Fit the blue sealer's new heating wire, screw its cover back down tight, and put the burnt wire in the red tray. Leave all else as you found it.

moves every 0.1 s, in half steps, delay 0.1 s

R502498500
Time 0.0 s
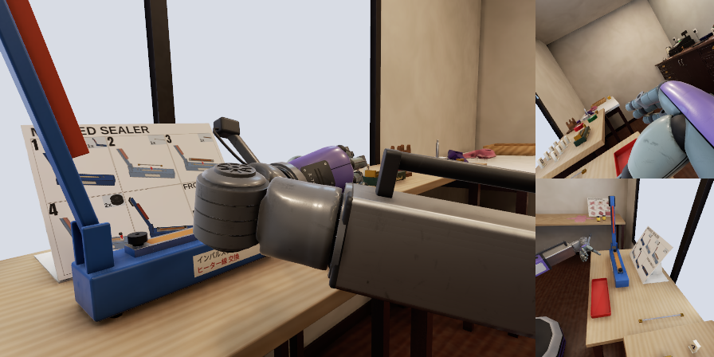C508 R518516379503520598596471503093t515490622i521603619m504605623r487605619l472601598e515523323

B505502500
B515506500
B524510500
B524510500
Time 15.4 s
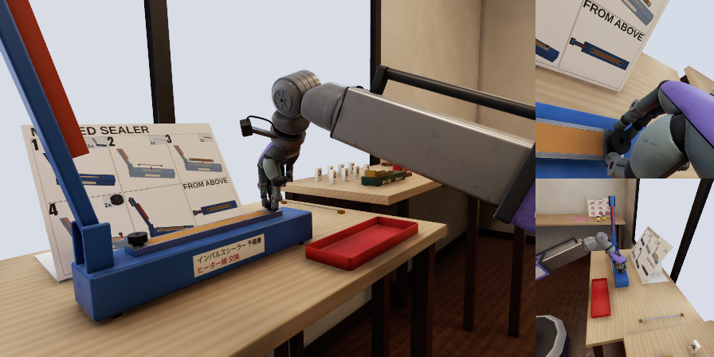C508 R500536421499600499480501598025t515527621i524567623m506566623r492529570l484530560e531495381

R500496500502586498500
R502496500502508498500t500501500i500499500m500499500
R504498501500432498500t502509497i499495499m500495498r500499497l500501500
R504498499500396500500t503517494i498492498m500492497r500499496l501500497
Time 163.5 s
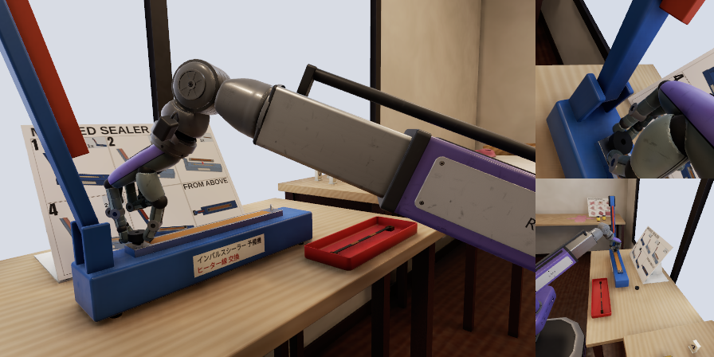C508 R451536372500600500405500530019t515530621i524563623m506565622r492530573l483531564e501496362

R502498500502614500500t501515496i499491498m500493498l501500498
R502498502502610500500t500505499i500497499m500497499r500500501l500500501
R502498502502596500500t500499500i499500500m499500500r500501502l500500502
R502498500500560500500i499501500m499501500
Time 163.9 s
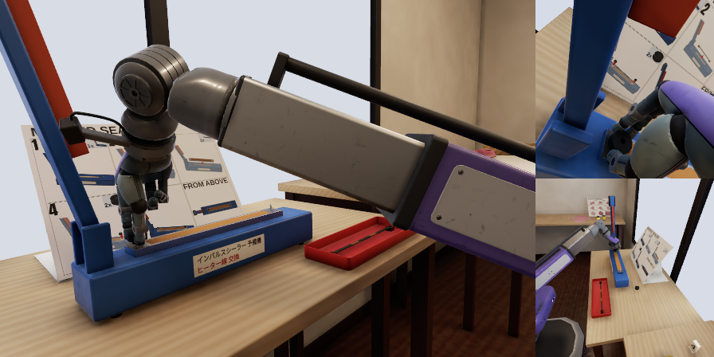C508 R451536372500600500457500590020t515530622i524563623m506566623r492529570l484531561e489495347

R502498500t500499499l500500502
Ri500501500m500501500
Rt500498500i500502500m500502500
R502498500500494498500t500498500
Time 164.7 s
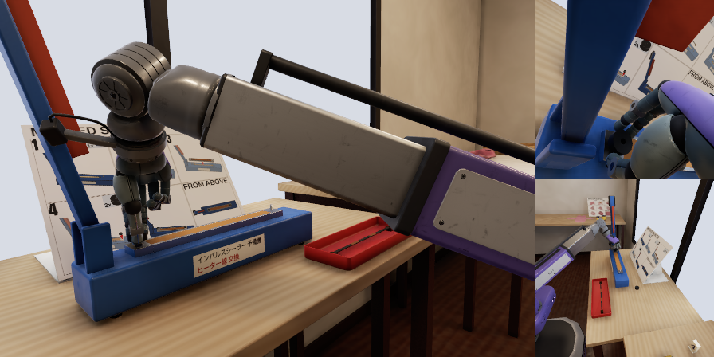C508 R451536372501600500456500590027t514526621i524567623m505568623r492530573l483531563e489495347

R502496500500384502500
R502496502500382502500t500500501i500497500m501499500
R502498502498384502500t500503500i500494500m500495500
R502496502497398504500t500505500
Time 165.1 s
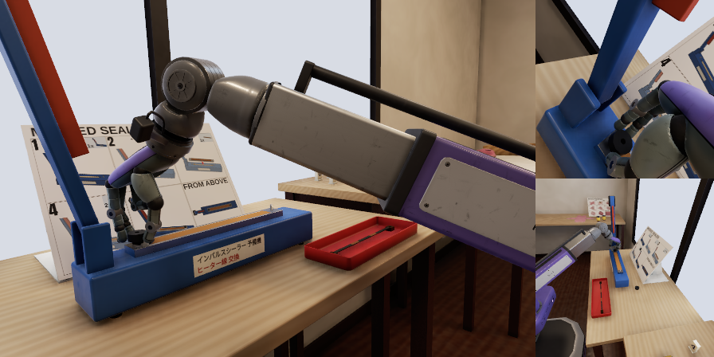C508 R451536372501600501405501530027t515527622i524568623m506568623r492531578l482532570e500495362

R502496502497476504500t500503500i500498500m500499500
R502498500498560502500t501509497i499495498m500497498r500500498l501500499
R502498498500606500500t501517494i498491498m500494497r500499496l501499497
R502496498502614500500t503521492i498488497m499491496l502499496
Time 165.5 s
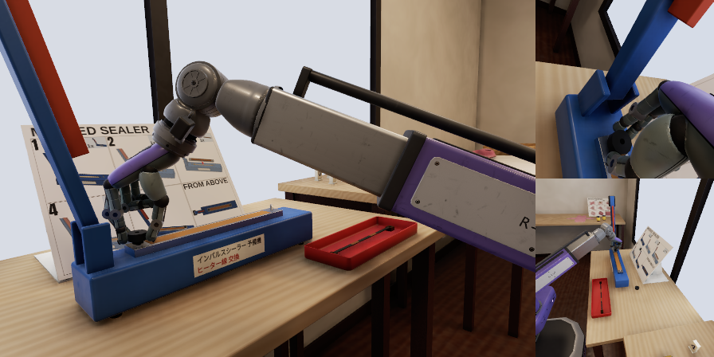C508 R451536372501600500401501510022t514529622i524565623m506566623r492531578l482532570e501495367

R502496500502616500500r500499496l502499496
R500496500502618500500t504515495i499491498m500493498l501500498
R500496502502618500500t501505499i499497500m500498500r500500501l500500501
R500496500502602500500t500499500i500501500m501501500l499500502
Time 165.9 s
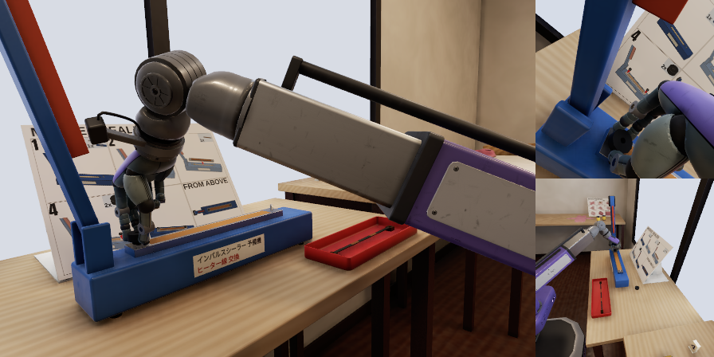C508 R451536372501600499440501580019t513531621i524565623m506564622r492530574l483531565e493495350

R500496500502526500500t500499500m500501500
R502496502502440500500t501499500i500501500m500501500l500501502
R504496503500394500500t501499500i500501500m500501500
R502496500500384500500t500501500
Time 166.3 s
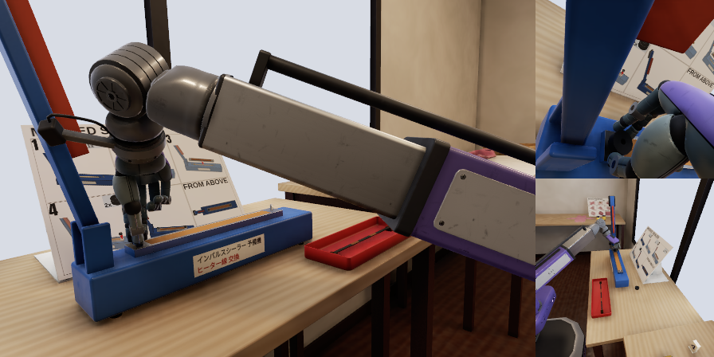C508 R451536372500600500458500591023t513528622i524566623m506566622r492530576l482531567e489495346

R502498500500382500500t500500499
R502498502500384502500t501501500i499496500m500499501r499501502l500501503
R502498502498384502500t501502500m500501500
R502496500498398502500t502509498i499492499m500497499r499500500l500501501
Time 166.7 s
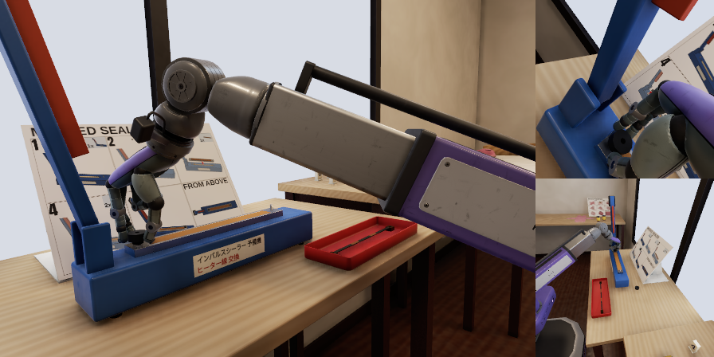C508 R451536372501600501405501530024t514528622i524567623m506567623r492531576l482531568e500496362

R502496500498474502500t502517495i499489498m500493497r500499496l501500497
R502498502498560502500t502522492i498487497m500490496
R502498500500604500500i498489497r501499496l502499496
R502496500502616500500t502521492i498489497m499491497r500499496l502500496
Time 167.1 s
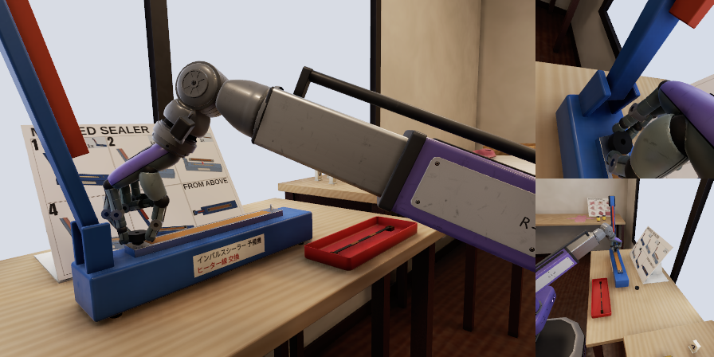C508 R451536372500600500400500510019t515530622i524563623m507565622r491531575l482532567e501496367

R502496502502616500500r500499496l501500496
R502498502502616500500t502516495i499491498m499493498l501500498
R502498502500616500500t501505498i499497499m500498499r500500501l500500501
R502496502502602500500t500499500i499500500m501500500
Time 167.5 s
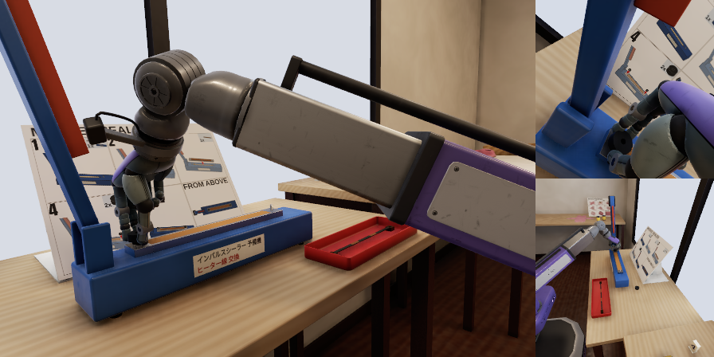C508 R451536372500600500440500580019t514530622i524563623m506565622r492530572l483531562e493495349

R502496500502524500500i499501500m501501500r500501502l500500502
R502498500500438500500m500501500l500500502
R506498501498394500500t500500499i500501500m500502500
R504498501500384500500
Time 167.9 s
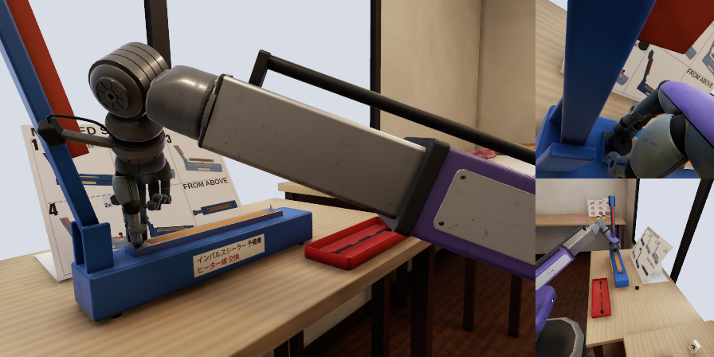C508 R450536372500600500458500591023t515527622i524565623m507566622r492530574l483531564e489495346

R502498500500382502500t499500500i500501500m500501500
R500496500500380502500t500501501i500497500m500499501r500501504l499501506
R502496500497382504500t500504501m500496501
R502496502497396504500
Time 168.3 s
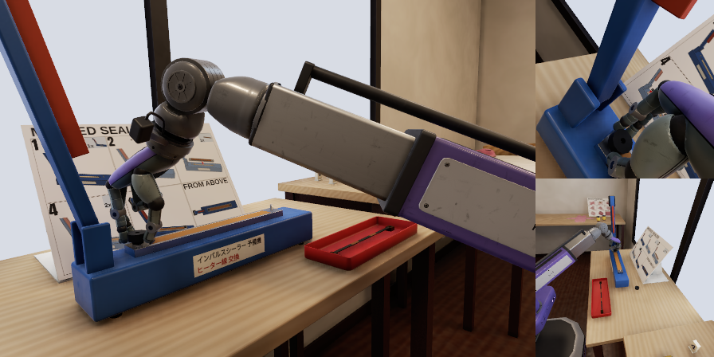C508 R451536372502600501405501531025t514527622i524566623m507568623r492531575l483531566e500495362

R502496502497474504500t501505498i499495499m499499499l500501501
R502496500500560502500t501512495i498490498m499496497r500499496l501500497
R502496498500604502500t502520492i498487497m499493496l502499496
R500496498502616502500t504520493i498487497m500492497r500499496
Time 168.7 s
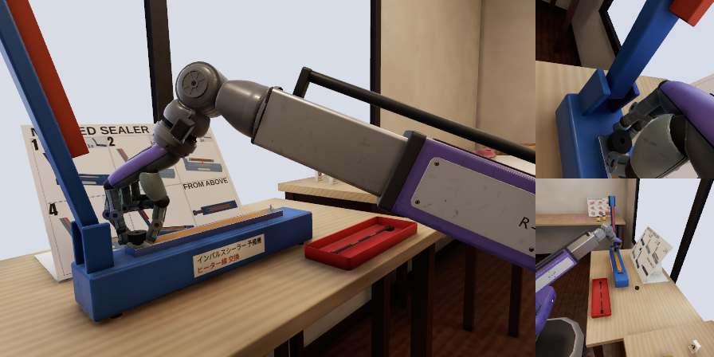C508 R451536372501600500400501510021t514529622i524565623m506565623r492531578l482532570e501496367

R500496500502616502500i498486496m500492497r500499496l502499496
R500496500502616500500t504515495i498490498m500494498l501500498
R500496500502610500500t501505498i499497499m500498499r500500499l500501500
R500494500502596500500t499500500i500501500m500501500r500501502l499500502
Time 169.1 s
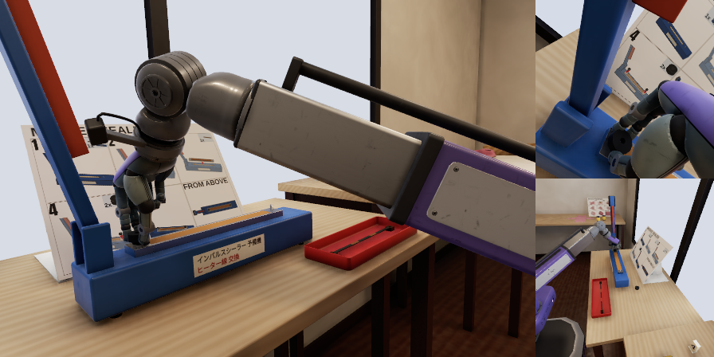C508 R451536372500600500440500580019t513530622i524564623m506564622r492530573l483531564e494496350

R500494500502560500500i500501500m500501500
R502496500t501500500i500502500m500501500l500500502
Rt502500500i500502500m500502500
Rt502498499i500503500m500503500
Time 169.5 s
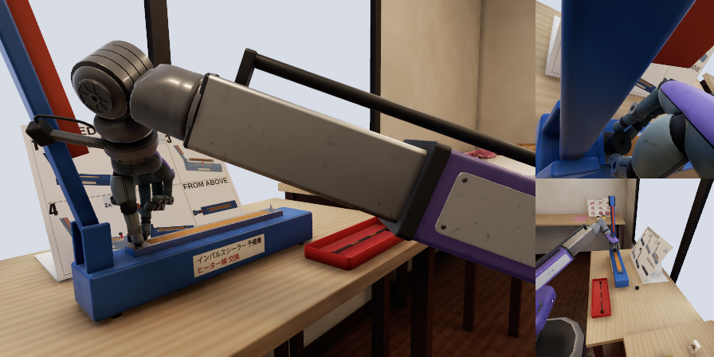C508 R451536372499600501482499598023t511528622i524565623m506565622r492531575l482531566e483495344

hold
Rm499500500
R502498500498488500500i500501500m500499500
R502498500498454500500t501500501i500502500m500500501r500500501l500501502
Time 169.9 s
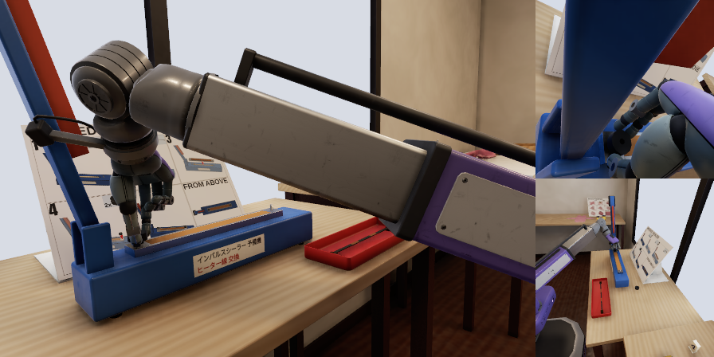C508 R451536372500600501482499598027t513526621i524568623m506568622r492531575l483531567e483495344

R502498500500418500500m501501501r499500502
R502498500500396500500t501500501m500502501l500501502
R502496500500386502500t501501500i499498500m501500500l500501503
R502496502498384502500t501501500m500499500
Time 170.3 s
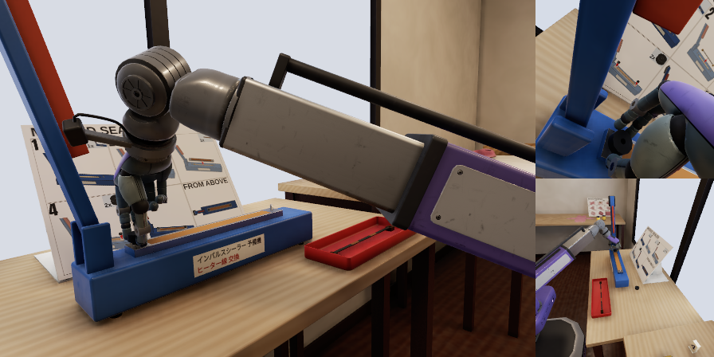C508 R450536372501600500437500577028t514526622i524570623m506568623r491531577l482532568e494495350

R504498503498384502500t501503500i500496500m500497500
R502498502498384502500t501505500i500495500m500495500
R502496502499410504500
R502496502499494504500t500502499m500498499
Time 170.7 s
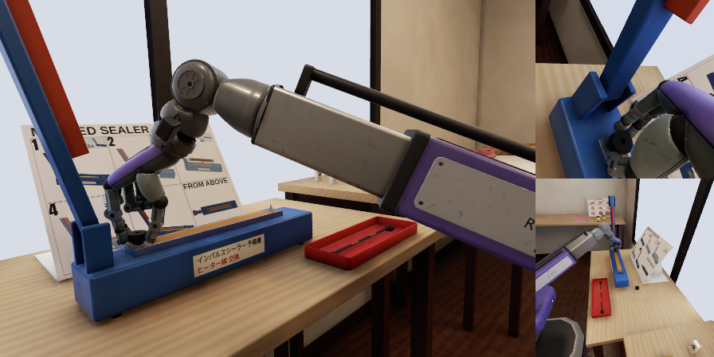C508 R451536372501600501400501505023t515528622i524566623m506567623r491531578l482532570e500495368

R502498500498572502500t499510497i499494499m499496498r500499497l501500499
R502498500498610500500t500518493i499491497m499492496r501499496l501499496
R502498500500614500500t502521492i498490497m499490496
R502496500502616500500t503521492i498489497m500489496r500499496l502499496
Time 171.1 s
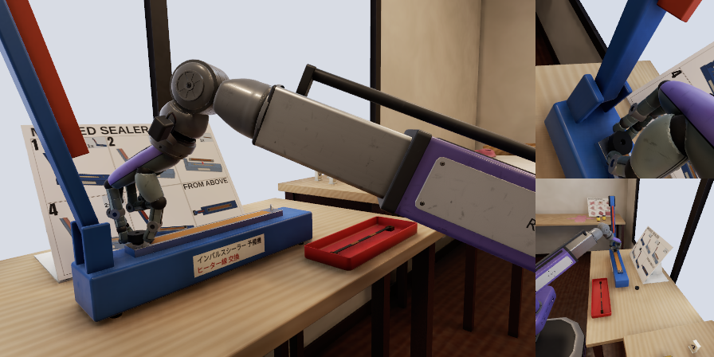C508 R450536372500600499406501534020t515529622i524563623m506565623r491531577l482532568e500496361

R502496500502618500500t501513496i499493499m500493498r500499498l501500499
R502496502502618500500t500503500i500498500m500498500r500500501l500500501
R502496500502588498500t500499500i500501500m500501500r500501502
R502496500502506498500t500499500
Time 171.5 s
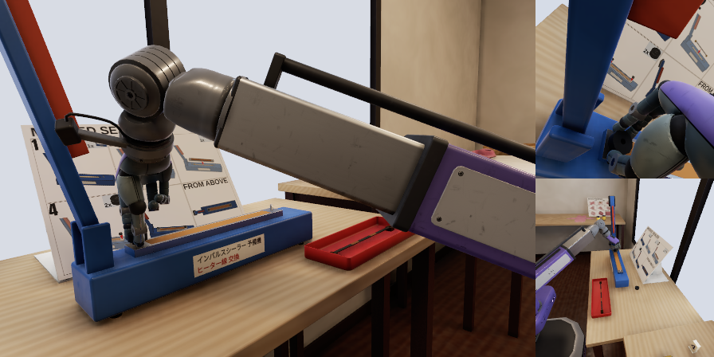C508 R450536372499600499462500593020t515529622i524564623m506565623r492530574l483531565e488495346

R502498500500426498500i500501500m500501500l500501501
R504498501500388500500t500499500i500501500m500501500
R504498501500382500500m500501500
R502498500498384502500t499500499i500500499
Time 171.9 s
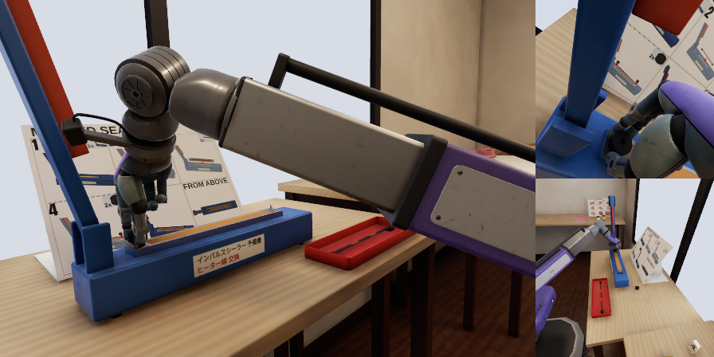C508 R450536372501600500437500578024t515527622i524565623m506567623r492531576l483532567e494495350

R502498500498382502500t500503500i500497500m500497500r500500502l500500504
R502496500498382502500i500496500m500498500
R502494502499410504500t501510498i499492499m500495498r500500499l500500501
R502496502497494504500t502517494i498488497m500492496r500499496l501499497
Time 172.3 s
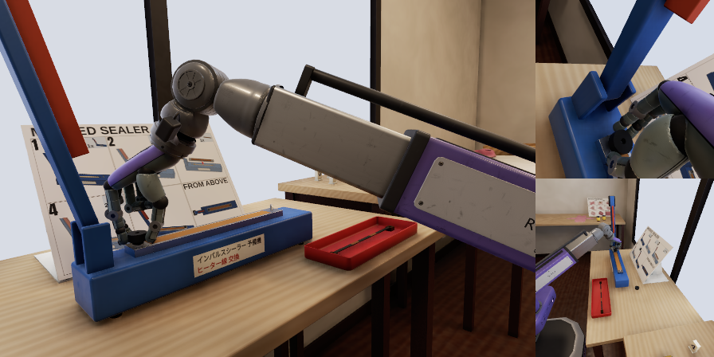C508 R451536372501600501400501505023t515528622i524566623m506566623r492531578l482532569e500495368

R502498500498572502500t502521492i498487497m500491496
R502498498500608500500i498487497r500499496l502499496
R502496500502614500500i498486497r500499496l501499496
R500496500502616500500t504520493r500499496
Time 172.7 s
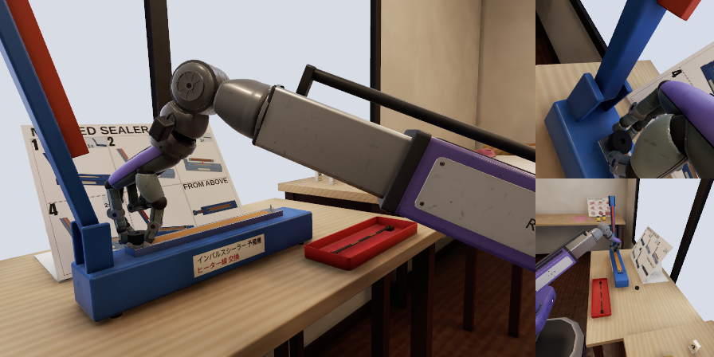C508 R451536372501600500406501534019t513530621i524564623m507564622r492530575l483531566e500496361

R502496500502618500500t503513496i498491498m499495498r500499498
R502496500502618500500t501503499i499499500m500499500r500500501l500500502
R502496500502590500500t501500500i500501500m500501500r500501502
R500496500502506500500i500502500r500501502
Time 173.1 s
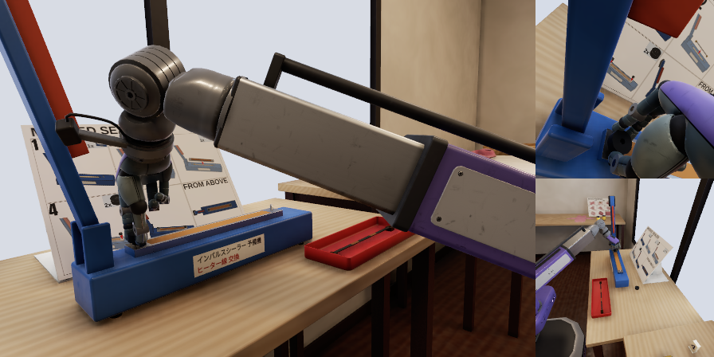C508 R451536372500600499462500592020t513529622i525563623m506564622r492529572l483530563e488495346

R502498500500426498500t501500499m500501499l500501501
R504498501500390500500t501500499i500502500m500501500
R502498500500384500500m500502500
R500496500500382502500i500501500
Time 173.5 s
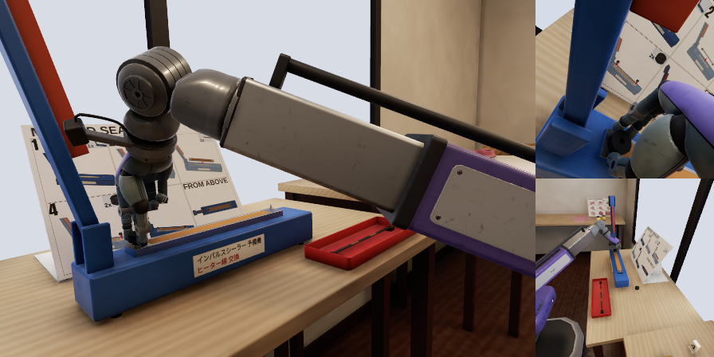C508 R451536372501600500437500578024t514528621i525566623m507566622r492530574l483531565e494495350

R500496500498382502500t501499501i499497500m500500501r499501503l499502506
R502496500498382502500m500497501
R502496502497410504500
R502498502499494504500t501502500i499497500m499500500
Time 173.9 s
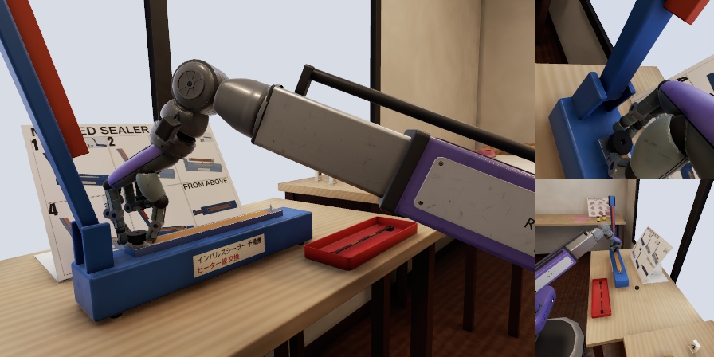C508 R451536372501600501400501505024t514527622i524565623m507567623r491531577l482532569e500495368

R502498500500572500500t501511497i499493498m499497498r500499498l501500499
R502498498500610500500t502518494i498489498m499494497r500499496l501499496
R502496500500616502500t502520493i498488497m500491496l502499496
R502496500502618502500r500499496l502499496
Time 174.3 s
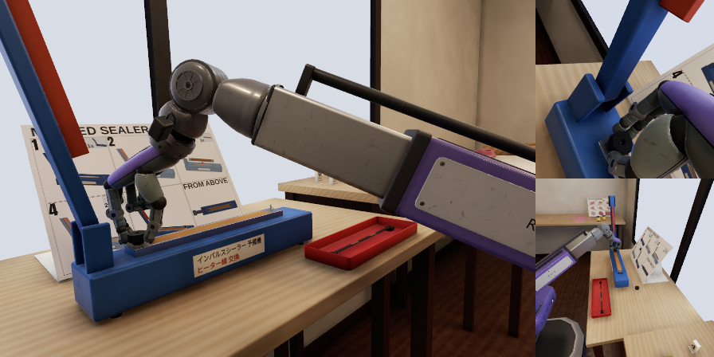C508 R450536372501600500406501533020t515529621i524563623m506566622r491531577l482532569e500496361

R502496502502614500500t502512496i499492498m500494498r500499498l501500499
R502496502502610498500t500502500i500498500m500499500r500500501l499500501
R502496500502592498500t500499500i500501500m500501500
R502496500502552500500l499501502
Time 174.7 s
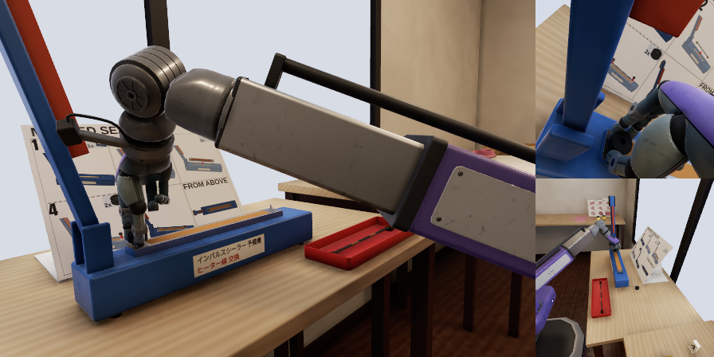C508 R450536372500600500460500592020t515529621i524563623m506565622r491530575l483531565e488495346

Rt500499500i499501500m500501500
Ri500501500m500501500
Rt500499500i500502500m500502500
Rt500499499i500502499
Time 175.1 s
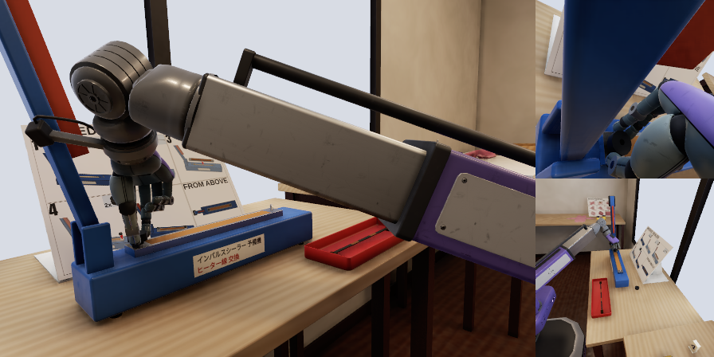C508 R451536372500600501482499598024t514527622i524565623m506567622r491531576l482532567e483495344

hold
R502498500500486500500
R502498500498448500500i500502500r500500501l501500501
R502498500498414500500t500500501i500503501
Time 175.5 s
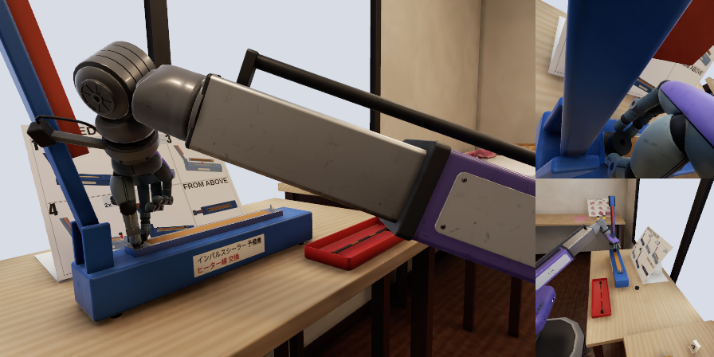C508 R450536372500600501474500597027t514526621i524567622m506568622r491531576l482532567e484495344

R504498501500394500500m500501501r500501501l500500503
R502496500500388502500t501501501i499500500m500500501r500501501
R502496500498384502500t501504499i499497499m500498499
R502498502498384502500t501501500i500497500m500499500
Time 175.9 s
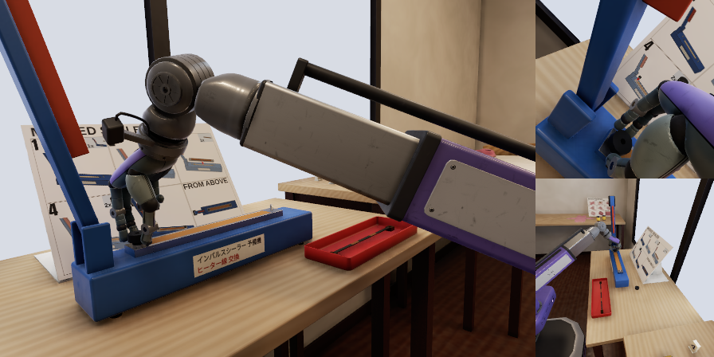C508 R451536372501600500415501552028t515526622i524569623m506569623r491531578l482532570e497496354

R502498502497384504500t500503500i500496500m500496500
R502496502499418504500t499499500
R502496502500502502500t499501500m500499500
R502498500498578500500t500509497i499496499m500498498r500499498l501500499
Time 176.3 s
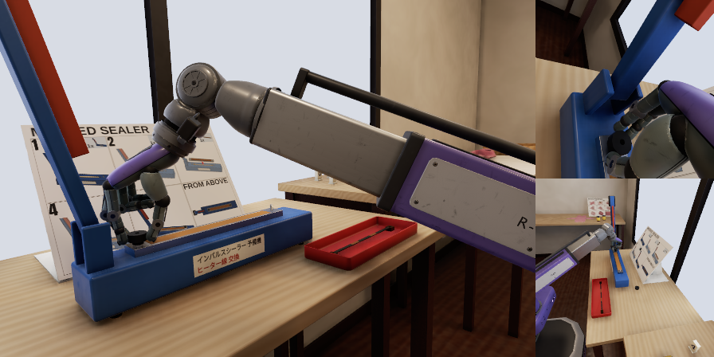C508 R450536372500600501400500490024t515527622i524566623m506565623r491532578l482532570e500495371

R504498499500612502500t502517494i499492498m500494497r500499496l502499497
R502496500502618502500t503521492i499490497m500491496l502499496
R500496500502616500500t504519493r500499496l502499496
R500496500502618500500t502511497i499493499m500495499r500499498l501500499
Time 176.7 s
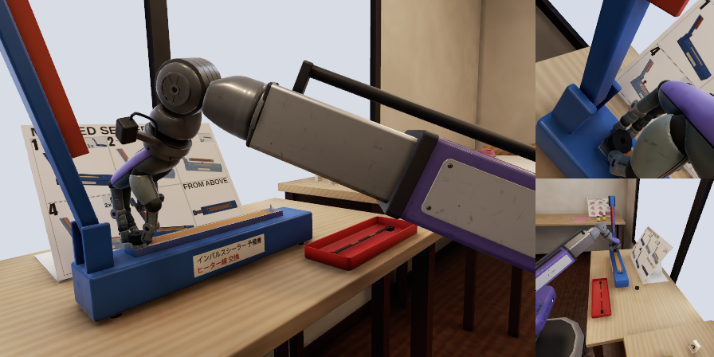C508 R451536372500600500422501562020t514530621i524564623m506564622r491531575l483531566e499496356

R500496500502618500500t500502500i499499500m499500500r500500501l500501502
R500494500502582500500t500499500i499501500m500501500r500501502l499500502
R500496502502500500500t500499500i500501500m500501500l499500502
R502498502500424500500t501499500i500502500m500501500l500500502
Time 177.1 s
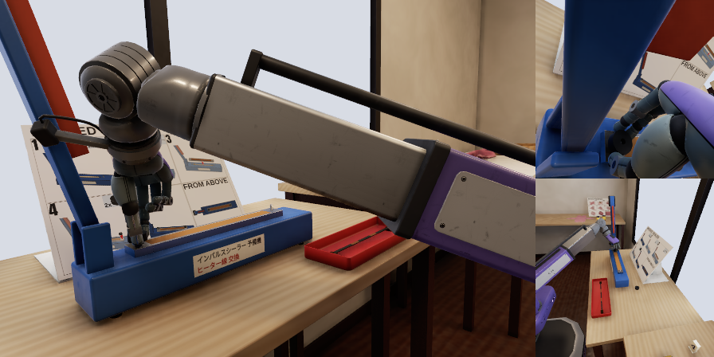C508 R450536372500600500475500597023t512528621i523565623m506566622r491531576l482531567e485495344

R504498501500390500500m500501500
R502496500500384500500t501502500i500499500m500500499
R502496500500384502500i500499500m500499500
R502496500498384502500t501500501i500498500r500500501l500502503
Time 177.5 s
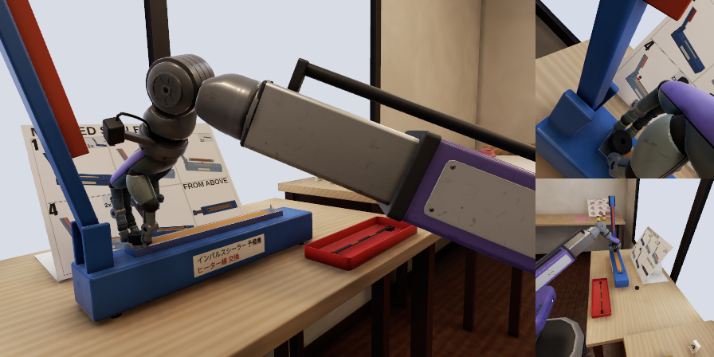C508 R451536372501600501415501553024t514527622i524566623m506566622r491531577l482531568e497496354

R502496502498384502500t501500500i500497500m500498501
R502496502497418504500t501505499m500499500l500501502
R502498502500502502500t502514496i499493498m500496498r500499496l501500498
R502498500500578500500t502522492i498491497m500493496l501499496
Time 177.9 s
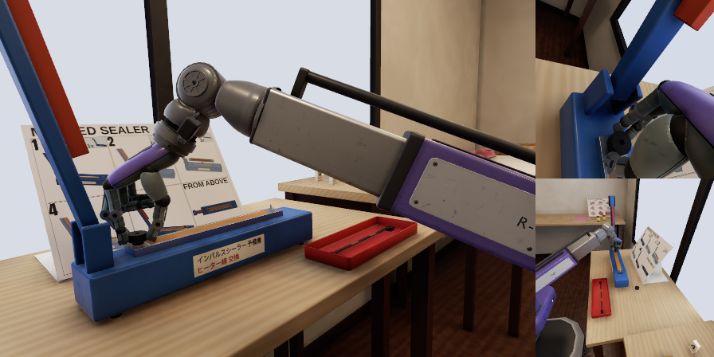C508 R451536372500600500400500491022t516528622i524565623m506566623r491532578l482532570e500495371

R502498498500610500500t501518494m500493497l502499496
R502498500500618502500t502519493i499491498m500492497r500499496l502499496
R500496502502618502500r500499496l502500496
R500496502502618500500t502511497i499494499m500495499r500499498l500500499
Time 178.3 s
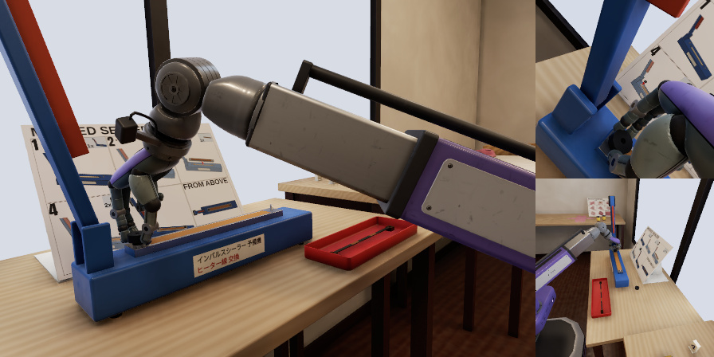C508 R451536372500600499422501562020t514531621i524564623m506566622r492530574l483531565e499496356

R500496502502618500500t500502500i499499500m500499500r500500501l499500502
R502496502502584500500t500499500i499501500m500501500r500501502
R502496500502498498500i499501500r500501502
R502498500500424498500t501500499i500502499m500501499
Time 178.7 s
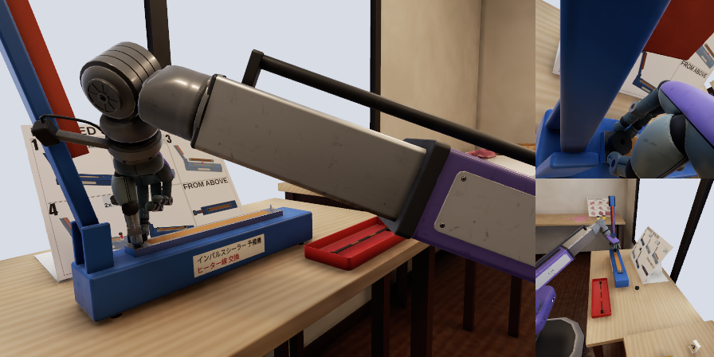C508 R450536372500600500475500597023t513528622i524565623m507567622r492530574l482531565e485495345

R504498501500388500500i500502500m500501500
R502498500500382502500t500502500i500499500m500499500
R502498502500384502500t500502500i500499500
R502496502498382502500i500502500m500500501r499501503l500502505
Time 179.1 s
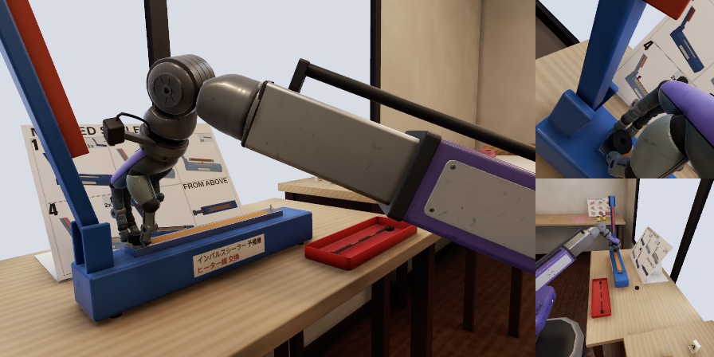C508 R451536372501600500415500553024t515528621i523567623m507567622r492531575l482531566e497496354

R502496502498384502500t500505499i500498500m499500500
R502496502500416502500t501513496i499494499m499496499r500499499l500501501
R500498502500502502500t502520493i499489498m499491497r500499496l501499496
R500498500498578502500l502499496
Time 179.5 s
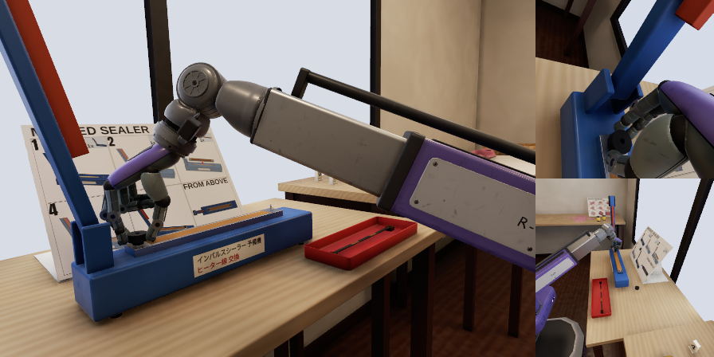C508 R451536372500600501400501491021t516530621i523566623m506566622r491531577l482532568e500496371

R500498500500610502500t502520493i499489498r500499496l502500496
R500498500500616500500r500499496l501500496
R500496500502618500500r500499496l501499496
R500498500502616500500t502512496i499494498m500496498r500500498l501500499
